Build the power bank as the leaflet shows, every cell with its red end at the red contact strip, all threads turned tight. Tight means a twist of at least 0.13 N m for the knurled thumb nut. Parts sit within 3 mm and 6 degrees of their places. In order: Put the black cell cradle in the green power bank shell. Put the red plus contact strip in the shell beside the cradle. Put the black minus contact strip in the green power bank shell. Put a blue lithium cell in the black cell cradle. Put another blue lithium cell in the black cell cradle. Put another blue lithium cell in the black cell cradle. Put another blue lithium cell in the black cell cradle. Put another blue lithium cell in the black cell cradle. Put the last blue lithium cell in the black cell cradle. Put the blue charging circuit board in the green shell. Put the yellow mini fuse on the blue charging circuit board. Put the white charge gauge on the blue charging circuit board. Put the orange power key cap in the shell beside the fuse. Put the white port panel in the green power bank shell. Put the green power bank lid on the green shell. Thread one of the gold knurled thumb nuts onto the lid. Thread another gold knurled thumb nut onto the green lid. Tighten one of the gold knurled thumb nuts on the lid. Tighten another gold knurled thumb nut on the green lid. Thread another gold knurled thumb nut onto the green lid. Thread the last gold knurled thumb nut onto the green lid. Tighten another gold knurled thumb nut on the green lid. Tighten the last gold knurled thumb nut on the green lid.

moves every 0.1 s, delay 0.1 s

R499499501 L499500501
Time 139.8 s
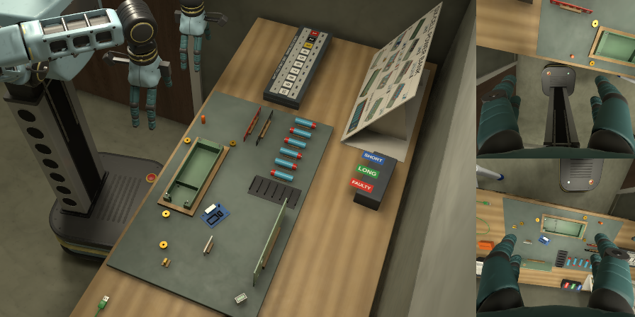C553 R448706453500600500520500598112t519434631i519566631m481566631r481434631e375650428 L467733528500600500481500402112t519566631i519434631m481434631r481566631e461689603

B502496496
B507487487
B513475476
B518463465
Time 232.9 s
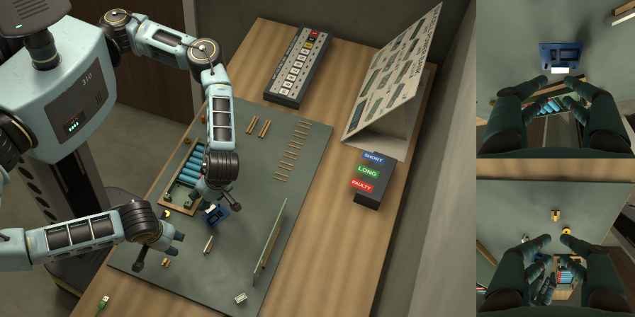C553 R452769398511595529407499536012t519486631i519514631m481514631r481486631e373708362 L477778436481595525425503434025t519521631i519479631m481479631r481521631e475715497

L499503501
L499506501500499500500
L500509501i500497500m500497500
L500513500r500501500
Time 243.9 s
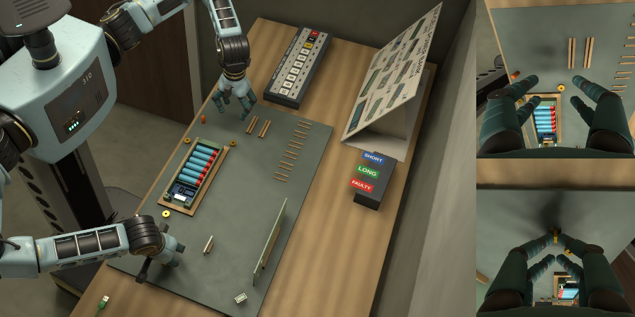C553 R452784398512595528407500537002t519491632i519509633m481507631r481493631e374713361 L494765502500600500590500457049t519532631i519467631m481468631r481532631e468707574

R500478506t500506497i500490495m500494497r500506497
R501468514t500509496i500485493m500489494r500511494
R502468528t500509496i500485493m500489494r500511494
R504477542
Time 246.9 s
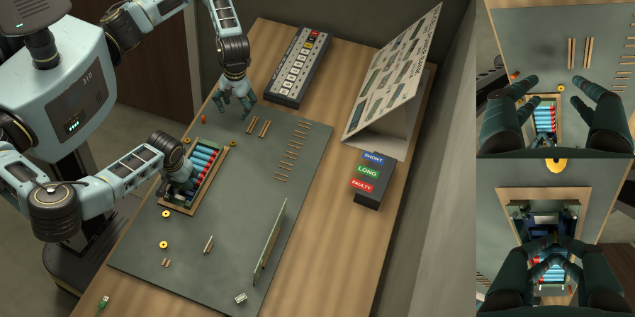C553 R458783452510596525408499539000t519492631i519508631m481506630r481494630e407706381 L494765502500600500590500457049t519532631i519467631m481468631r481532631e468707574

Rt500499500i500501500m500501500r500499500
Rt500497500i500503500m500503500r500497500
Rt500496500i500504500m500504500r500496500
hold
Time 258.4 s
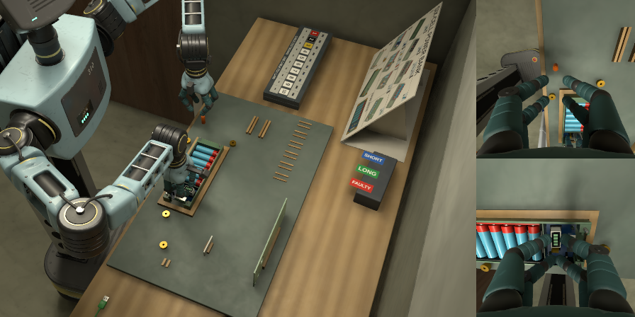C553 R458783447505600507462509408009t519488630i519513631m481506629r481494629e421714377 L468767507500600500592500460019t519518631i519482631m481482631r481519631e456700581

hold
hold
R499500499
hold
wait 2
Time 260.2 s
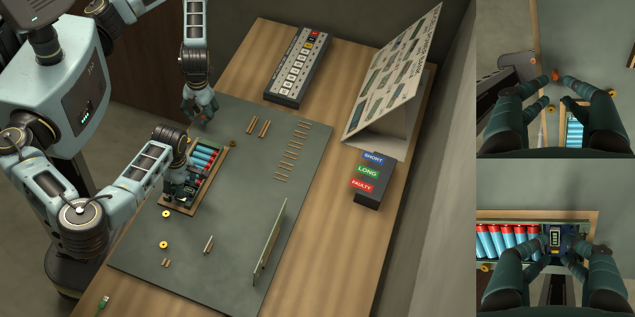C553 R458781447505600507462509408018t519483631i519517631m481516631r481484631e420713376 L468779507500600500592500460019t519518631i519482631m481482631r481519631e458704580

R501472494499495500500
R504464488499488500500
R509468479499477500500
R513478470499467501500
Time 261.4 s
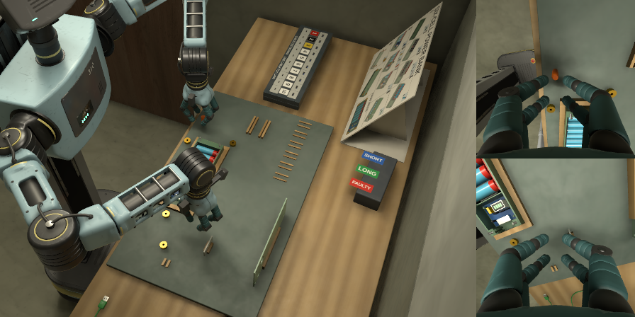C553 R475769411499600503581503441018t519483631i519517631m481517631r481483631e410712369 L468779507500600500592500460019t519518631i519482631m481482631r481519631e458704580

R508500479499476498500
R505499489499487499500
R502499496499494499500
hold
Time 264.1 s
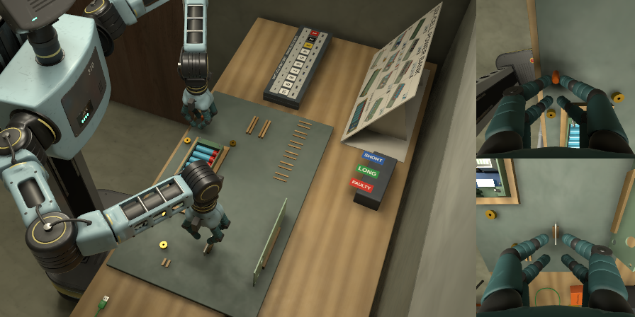C553 R477769405500600502592501461018t519483631i519517631m481517631r481483631e409712368 L467783507500600499592500460007t519512630i519489630m481492629r481505629e459705579

L498495497t500492497i500512495
L497487492
L494477482
L491469469
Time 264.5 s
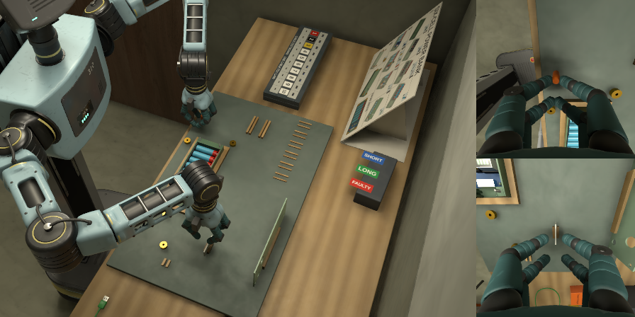C553 R477769405500600502592501461018t519483631i519517631m481517631r481483631e409712368 L466778503500600499592500460007t519512630i519489631m481493629r481505628e459703577

L488471456
L485481444e519482444
L482492437
L481498434
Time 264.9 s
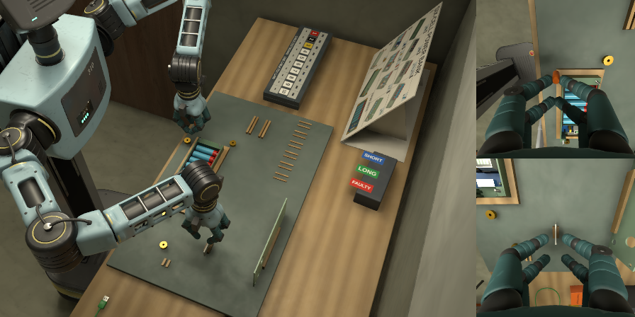C553 R477769405500600501592501461018t519483631i519517631m481517631r481483631e409713368 L462772486500600500592500460007t519512630i519489631m481493629r481505628e466697559

L481500433
L481500434
L481500434499499500500
L482500435
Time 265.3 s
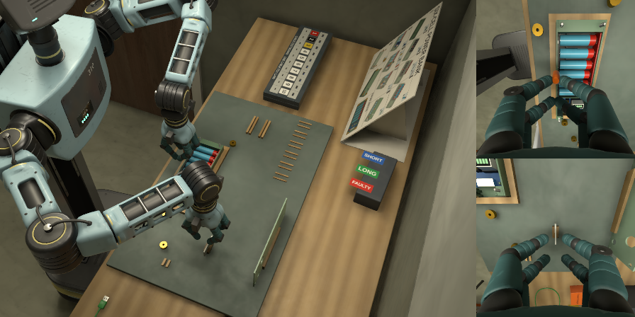C553 R477769405500600502592501461018t519483631i519517631m481517631r481483631e409713368 L455771459500600501592501461007t519512630i519489631m481493629r481505628e468697534

L483501441
L486502452
L490508466
L494518480
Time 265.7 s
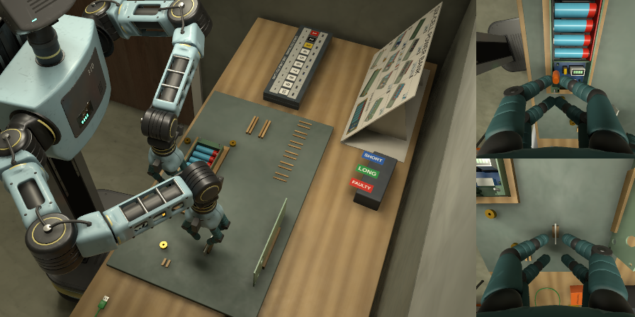C553 R477769404500600502592501461018t519483631i519517631m481517631r481483631e409713368 L450772443499600501592501461007t518512630i519489631m481493629r481505628e464700516

L498521490
L499515497
hold
hold
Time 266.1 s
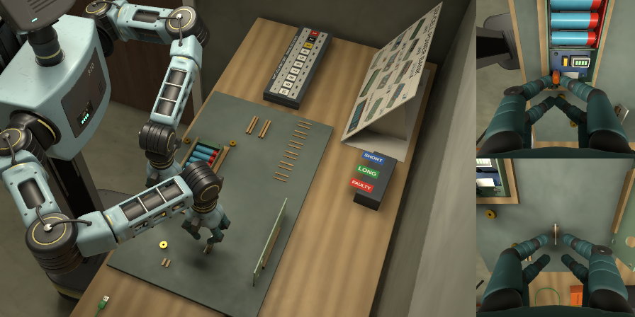C553 R477769405500600502592501461018t519483631i519517631m481517631r481483631e409713368 L450778440500600500592500461007t518512630i519489631m481493629r481505628e464703513

hold
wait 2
L500499502
hold
hold
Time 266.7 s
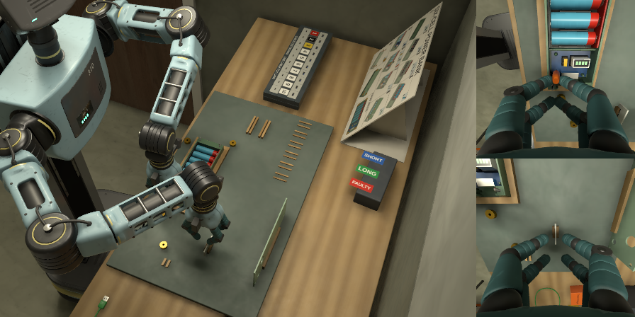C553 R477769405500600502592501461018t519483631i519517631m481517631r481483631e409713368 L450778440500600500592500461007t519512630i519489631m481493629r481505628e464703513

hold
L500500501
L500501500500500501500
L500503500
L500505500
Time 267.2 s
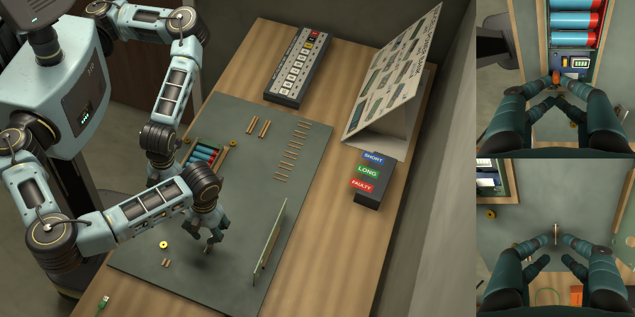C553 R477769405500600502592501461018t519483631i519517631m481517631r481483631e409713368 L450779440499600500592501461007t518512630i519489631m481493629r481505628e464704513

L500505501
L500505501
hold
hold
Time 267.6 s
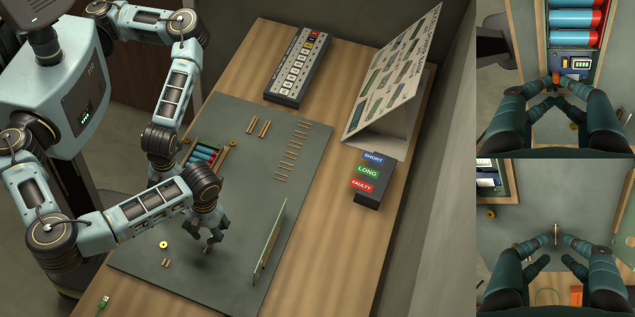C553 R477769405500600502592501461018t519483631i519517631m481517631r481483631e409713368 L450780440499600500592501461007t519512630i519489631m481493629r481505628e464705512

L499500501
hold
hold
hold
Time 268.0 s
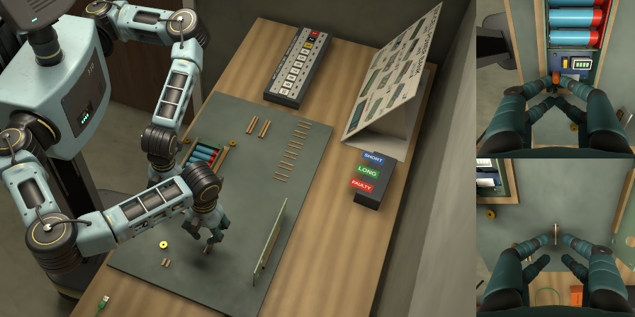C553 R477769405500600502592501461018t519483631i519517631m481517631r481483631e409713368 L450781440499600500592501461007t519512630i519489631m481493629r481505628e464705512

L498499502
hold
hold
hold
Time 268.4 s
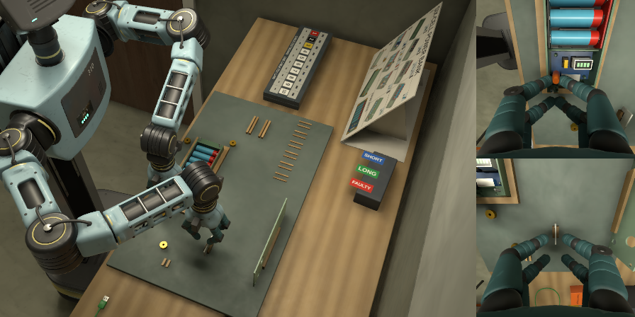C553 R477769405500600502592501461018t519483631i519517631m481517631r481483631e409713368 L450780440499600500592501461007t518512630i519489631m481493629r481505628e464704512

R499501501 Lt500494498i500509496m500505498r500495498
R499505501t500503499i500495498m500495498r500505498 Lt500498499i500503499m500502499r500498499
R499516501t500502500i500498500m500498500r500502500 Lt500501500i500499500m500499500r500501500
R499526501t500502500i500496499m500496499r500504499 Lt500503500i500497500m500497500r500503500
R499528501t500504499i500493498m500492498r500508498
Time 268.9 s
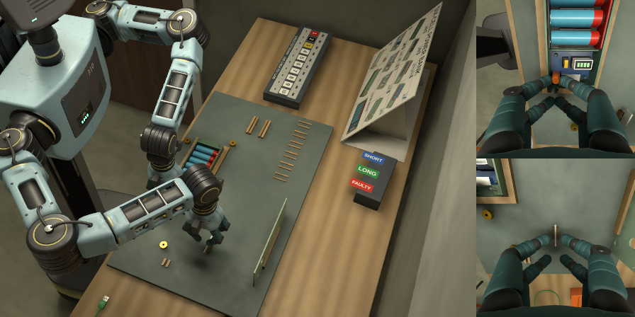C553 R477774405500600502592501461013t519485630i519514630m481514630r481486630e409714368 L450780440499600500592501461011t519514631i519487631m481491629r481506629e464704512

R499523501t500501500i500499500m500499500r500501500e502505501
R499513501t500499501i500503501m500503501r500497501 Li500499500m500497501r500505501
Ri500504502 Li500499500m500496501r500506501
L499500501m500496502r500506502
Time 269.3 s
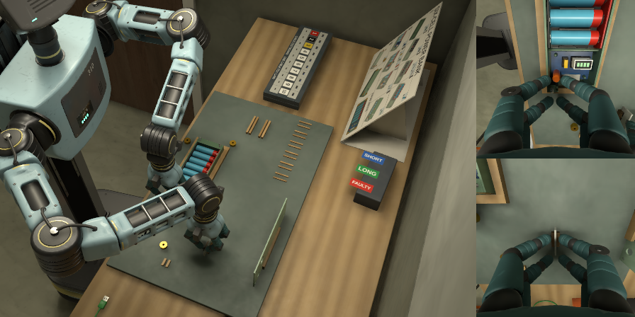C553 R477780404500600502592501461012t519485631i519514630m481514630r481487630e410716368 L450780440499600500592501461013t519515630i519485631m481488629r481511629e464704512

L500499501i500499500m500496501r500505501
L500495501t500501500m500497501r500503501
L500489502t500501501r500502501
L502479505
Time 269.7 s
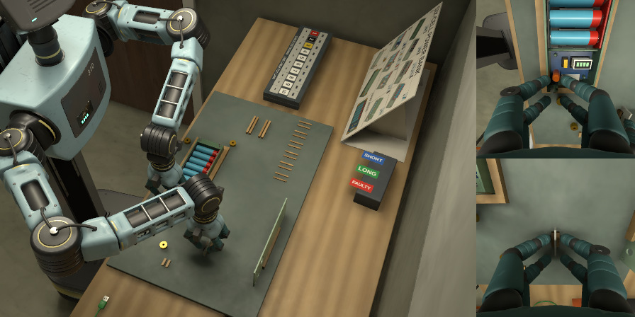C553 R477780404500600502592501461014t519485631i519515631m481515631r481485631e410716368 L450779440499600500592501461015t519516631i519484631m481485631r481515631e464704513

L505472510
L514468521
L522469533
L532476546e509487549
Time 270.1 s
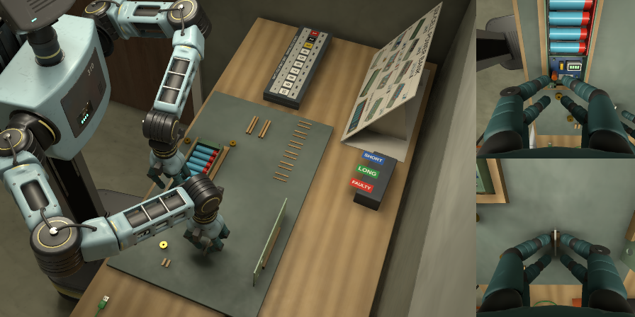C553 R477780404500600502592501461014t519485631i519515631m481515631r481485631e410716368 L454769446499600499592501461015t519516631i519484631m481484631r481516631e466699521

L538485556e508491556
L542493561
L543497563
L544499563
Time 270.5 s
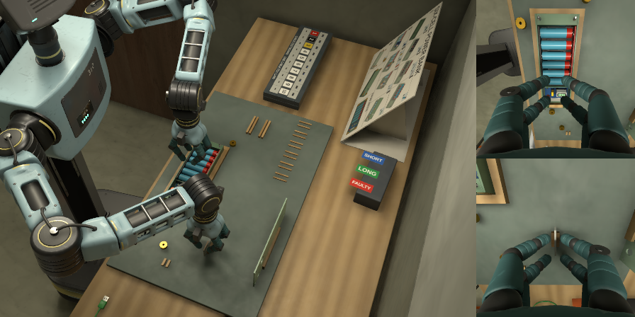C553 R477780404500600502592501461014t519485631i519515631m481515631r481485631e410716368 L469765466499600499592500461015t519516631i519484631m481484631r481516631e468697542

L543500564
L543500563501500499500
L542500562
L537500554
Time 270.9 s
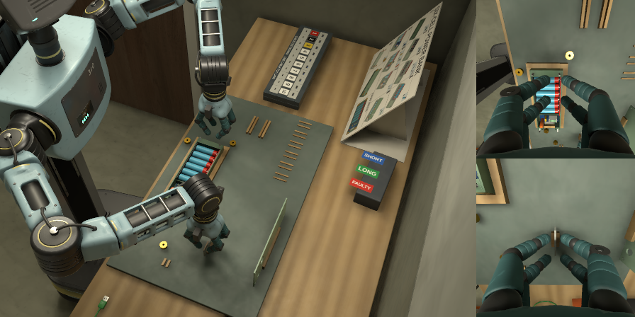C553 R477780405500600502592501461014t519485631i519515631m481515631r481485631e410716368 L485765488499600499592500461015t519516631i519484631m481484631r481516631e466700562

L530500545e490503527
L520501530e493501516
L512500518e497501507
L505500508
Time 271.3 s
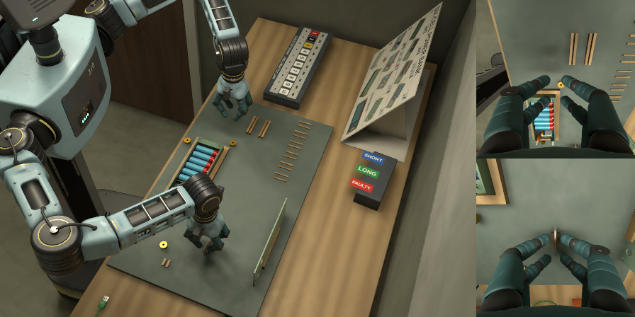C553 R477780405500600502592501461014t519485631i519515631m481515631r481485631e410716368 L493765501499600499592500461015t519516631i519484631m481484631r481516631e462701571

hold
hold
hold
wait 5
R499504501
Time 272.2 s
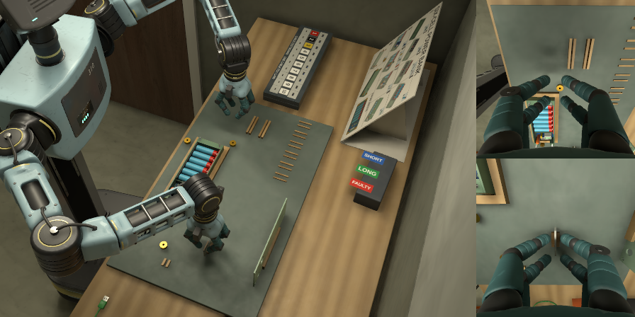C553 R477780405500600502592501461014t519485631i519515631m481515631r481485631e410716368 L494765501500600500592500461015t519516631i519484631m481484631r481516631e462701571

R499509502499500500500
R499511502
R499510501
R499506501499501500500
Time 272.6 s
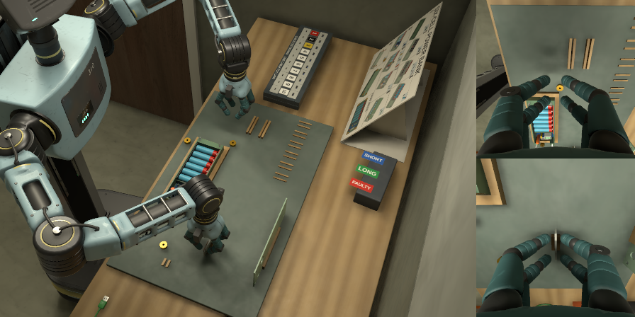C553 R477783405500600501592500462014t519485631i519515631m481515631r481485631e410717368 L494765501500600500592500461015t519516631i519484631m481484631r481516631e462701571

hold
hold
hold
Rt500505500i500495500m500496500r500504500
hold
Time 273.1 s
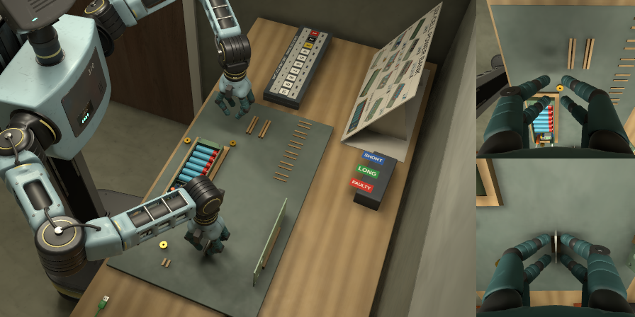C553 R477784405500600500592500461012t519486631i519514631m481514631r481486631e411717369 L494765501500600500592500461015t519516631i519484631m481484631r481516631e462701571

Rt500505500i500495500m500496500r500504500
Rt500505500i500495500m500496500r500504500
Rt500505500i500495500m500496500r500504500
Rt500505500i500495500m500496500r500504500
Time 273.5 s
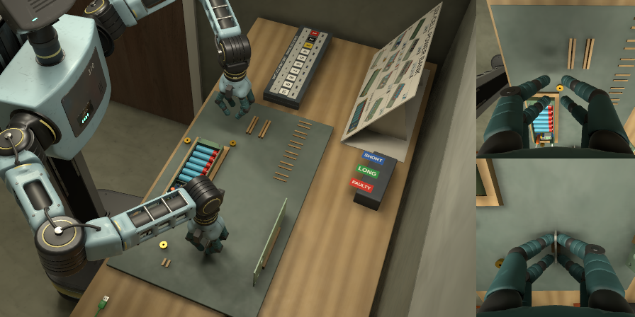C553 R477784405500600500592500461001t519492632i519509631m481509631r481491631e411717369 L494765501500600500592500461015t519516631i519484631m481484631r481516631e462701571

R499494500t500500499i500500499m500496500r500504500
R499485501500501500500t500503498i500496498m500498499r500502499
R496476505500507500500t500507497i500489495m500492496r500508496
R491471511499516501500t500511495i500484492m500487493r500513493
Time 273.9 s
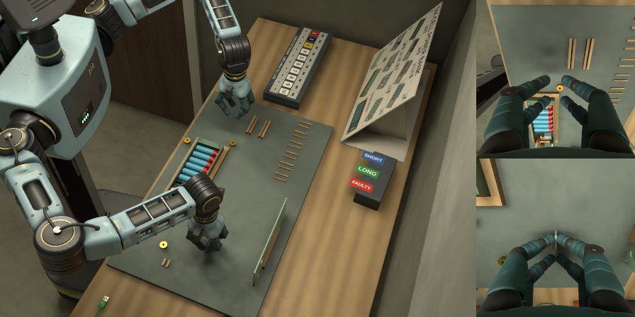C553 R477780405500600500591500458000t519493631i519508631m481508631r481492631e410716368 L494765501500600500592500461015t519516631i519484631m481484631r481516631e462701571

R484474519498528501500t500512495i500482491m500485492r500515492 L498499500
R478484527497541503500t500511495
R474494533497551504500r500514493e508493506
R472499536497557505500i500483492e510495507
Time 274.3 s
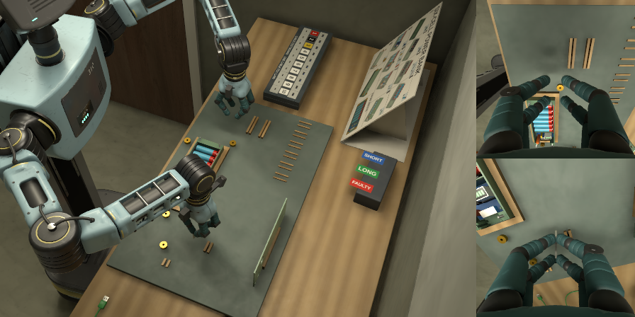C553 R470773414497600498564500423000t519494631i519508631m481507630r481493630e411713369 L494765501500600500592500461015t519516631i519484631m481484631r481516631e462701571

R470500537497559505500e509494507
R469501538499560505500
R471503535500556505500
R475504530501548505500
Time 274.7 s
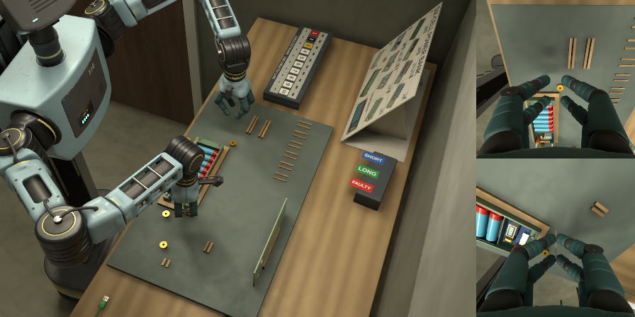C553 R460774427490600500496500400000t519494631i519508631m481507630r481493630e413711371 L494765501500600500592500461015t519516631i519484631m481484631r481516631e462701571

R481505522501536504500
R488504514501523503500
R494503507501512502500
R497501503
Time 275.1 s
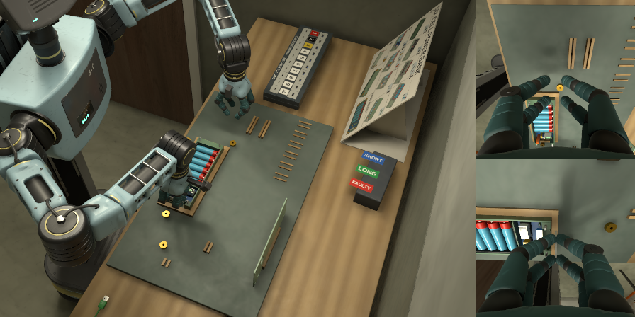C553 R455775433487599505463500407000t519494631i519508631m481507630r481493630e414712371 L494765501500600500592500461015t519516631i519484631m481484631r481516631e462701571

hold
hold
hold
R501500504499500499500
R502500508
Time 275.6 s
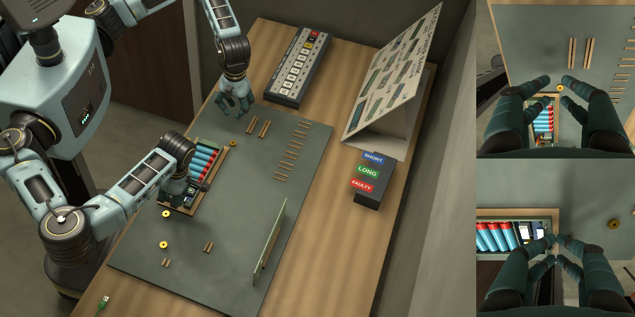C553 R455776434487599505461500408000t519494631i519508631m481507630r481493630e414712372 L494765501500600500592500461015t519516631i519484631m481484631r481516631e462701571

R503500509
R502500508
R501501505500500499500
R500502502
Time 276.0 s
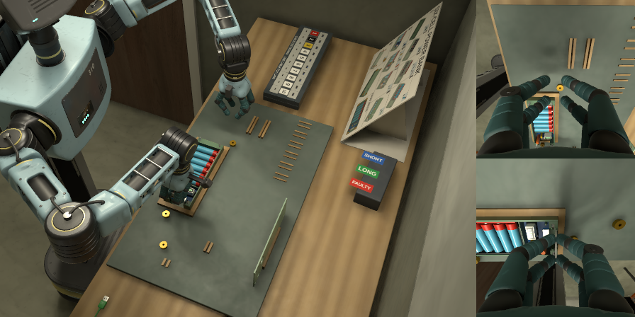C553 R456776437488599505462500408000t519494631i519508631m481507630r481493630e417712373 L494765501500600500592500461015t519516631i519484631m481484631r481516631e462701571

R499503500
R499504500
R500504500
R501503500
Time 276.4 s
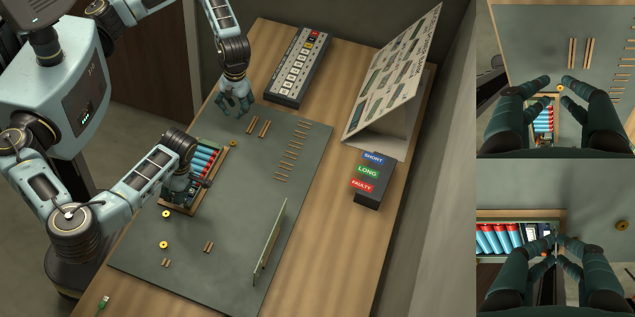C553 R456777437488599505462500408000t519494631i519508631m481507630r481493630e417713373 L494765501500600500592500461015t519516631i519484631m481484631r481516631e462701571

R501502499
hold
R499501500499500498500
R498502501498500496500
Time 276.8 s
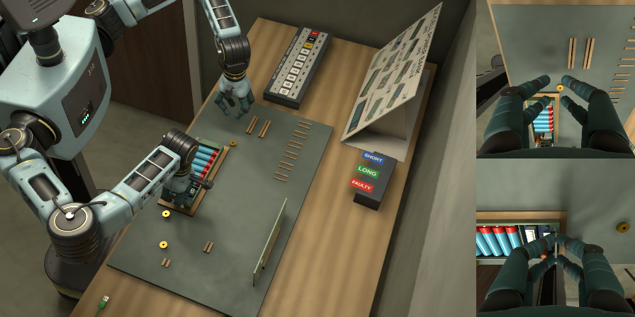C553 R456778437489599504462500408000t519494631i519508631m481507630r481493630e417713373 L494765501500600500592500461015t519516631i519484631m481484631r481516631e462701571

R497503501498500494500
R496504501497500493500
R496504501497500493500
R497503501498500494500
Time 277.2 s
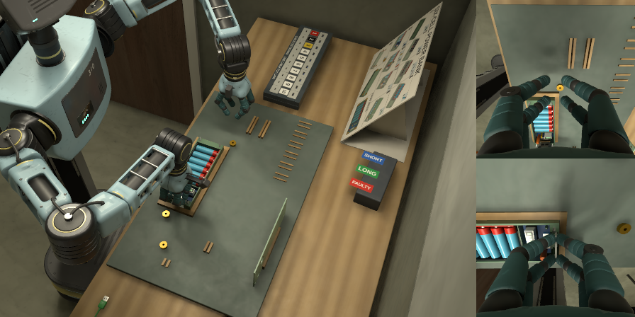C553 R456780437497600501461500408000t519494631i519508631m481507630r481493630e416713373 L494765501500600500592500461015t519516631i519484631m481484631r481516631e462701571

hold
hold
hold
R499500501t500508497i500487494m500489495r500511495 L496493496499502498500t500506500i500494500m500494500r500506500
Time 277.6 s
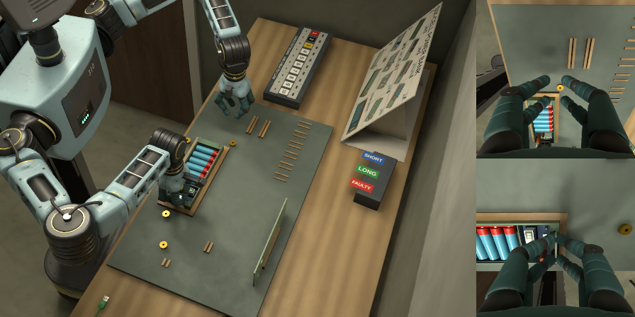C553 R456780437500600500462500408000t519494631i519508631m481507630r481493630e416713373 L494765501500600500592500461016t519516631i519484631m481484631r481516631e462701571

Rt500503499i500495498m500496498r500504498 L492485490498504495500t500518500i500482500m500482500r500518500
Rt500499500i500501500m500501500r500499500 L485471479496509490500t500528500i500471500m500471500r500529500
Rt500497500i500503500m500503500r500497500 L478463468493514486500t500533500i500465500m500466500r500534500
Rt500496500i500504500m500504500r500496500 L472466458489518482500
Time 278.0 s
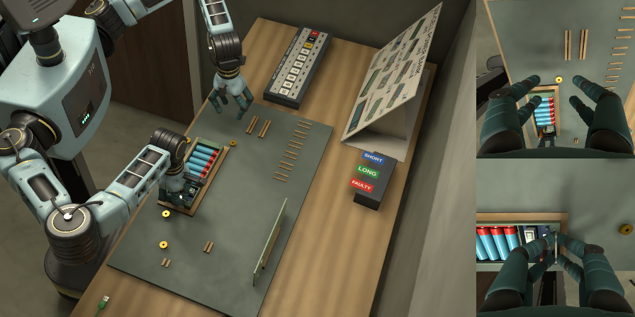C553 R456780437499600500462500408002t519492631i519510631m481509631r481491631e416713373 L490756495510599495587489453068t518544632i519459632m481459632r481541632e461698570

L468476451486521480500r500515499e498486494
Rt500497500m500501500 L467488448484523480500t500504499
L467495449483523481500m500497500
R499500500m500500501 L470499456483520484500
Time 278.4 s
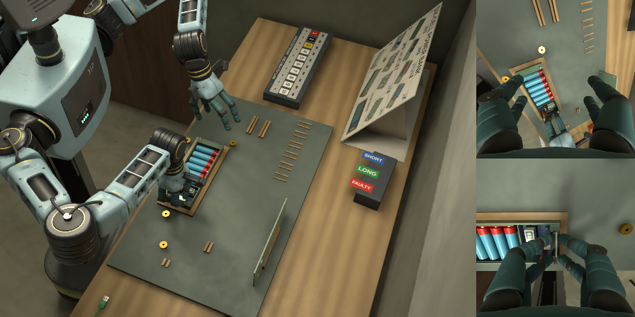C553 R455780437499600500462500408008t519488631i519512631m481512631r481489630e416713373 L479750476530591473566459437095t518556631i519444631m481445631r481555631e461694567

Rr500499501 L475501465485516488500
L483501476489511493500
Rm500501500 L490500486494507496500
hold
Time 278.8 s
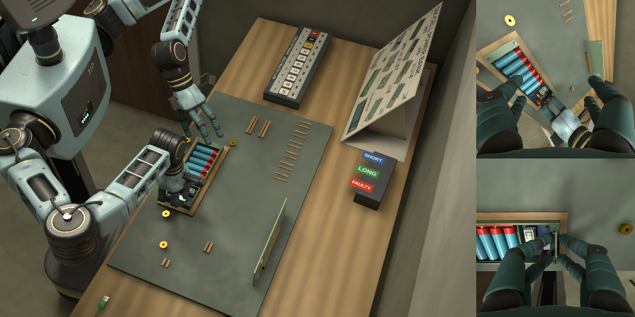C553 R455780437499600500462500408009t519488631i519512631m481512631r481488631e416713373 L473750466534583456550444434096t518556631i519444631m481444631r481556631e463695565

R499498500
R499494500 L499500500
R500488500 L499500500499500500500
R503477497500503500500
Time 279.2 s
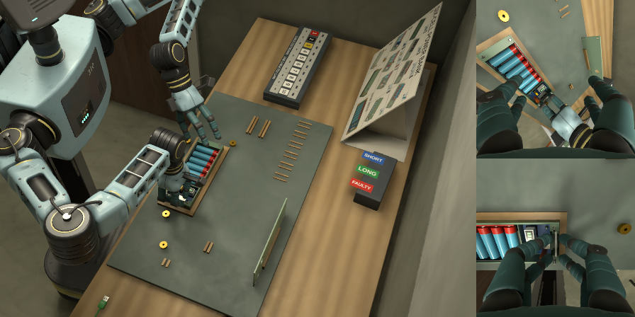C553 R455778437499600500462500408009t519488631i519513631m481513631r481488631e416712373 L472750465534582454549443434096t518556631i519444631m481444631r481556631e463695565

R509468493500508500500 L499500501
R519463484500517500500
R530464476501525499500e495486499
R542473467502534498500e497489500
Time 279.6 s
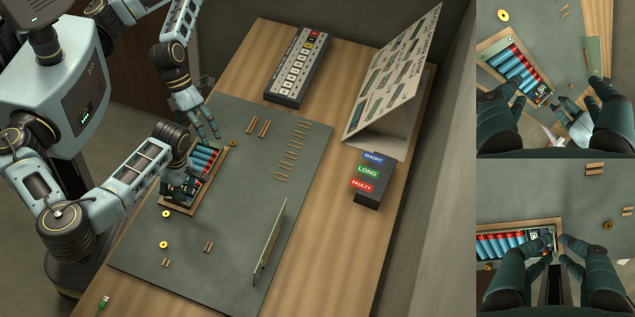C553 R462766432500600501446501416009t519488631i519513631m481513631r481488631e414708372 L472750465534582454549443435096t518556631i519444631m481444631r481556631e463695566

R549482461502541498500
R553491458501544497500
R554496457501545497500
R555500457500546496500
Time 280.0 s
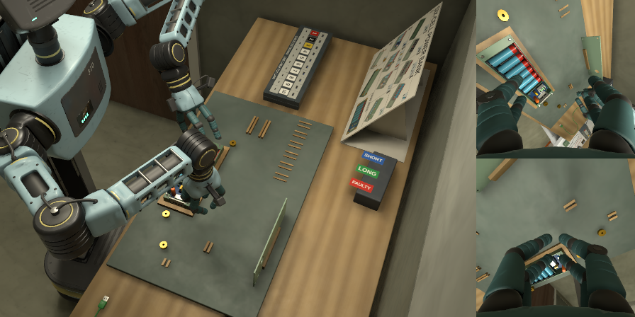C553 R480762417503600503411504454009t519488631i519513631m481513631r481488631e415706373 L472750465534582454549443435096t518556631i519444631m481444631r481556631e463695566

R555501456500546496500
R554501457499546496500
R552500459499544496500
R545501465498538496500
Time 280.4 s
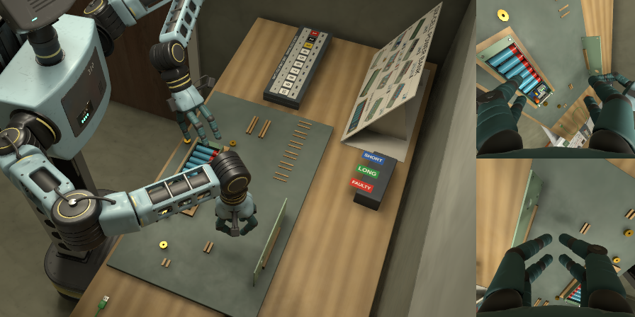C553 R500762402507600501401507509009t519488631i519513631m481513631r481488631e423708380 L472750465534582454549443435096t518556631i519444631m481444631r481556631e463695566

R536503472498531497500
R524510481498521497500
R514515490498512498500
R506513496
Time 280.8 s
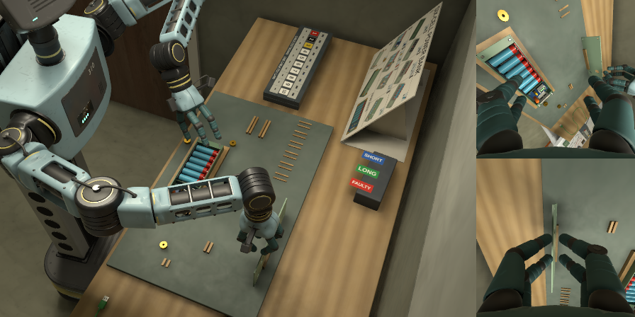C553 R511765393509600497408509538009t519488631i519513631m481513631r481488631e429710387 L472750465534582454549443435096t518556631i519444631m481444631r481556631e463695566

hold
R499502500
hold
hold
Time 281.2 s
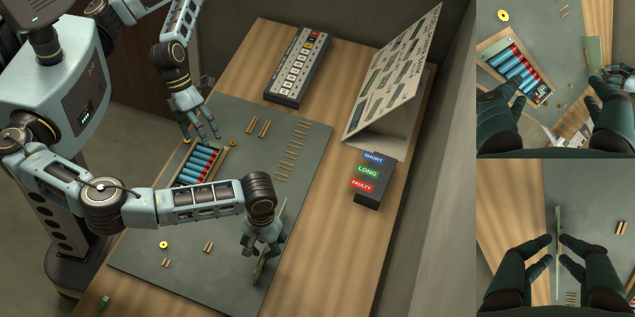C553 R512766393509600496408510539009t519488631i519513631m481513631r481488631e430711387 L472750465534582454549443435096t518556631i519444631m481444631r481556631e463695566

R498506501500500499500t500495500i500505500m500505500r500495500
R498511501t500493500i500506500m500506500r500493500
R498514500
R498511500
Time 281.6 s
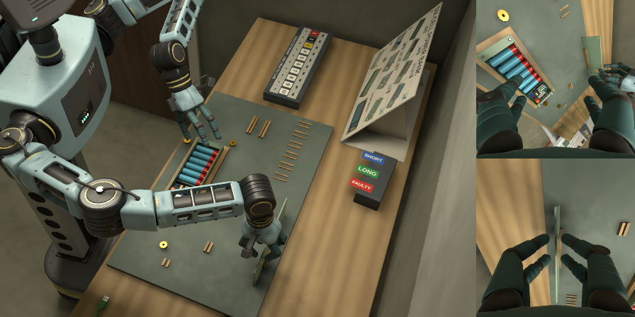C553 R511770393510599496409511539019t519482631i519517631m481518631r481482631e429712387 L472750465534582454549443435096t518556631i519444631m481444631r481556631e463695566

R498507500
hold
R499500501
hold
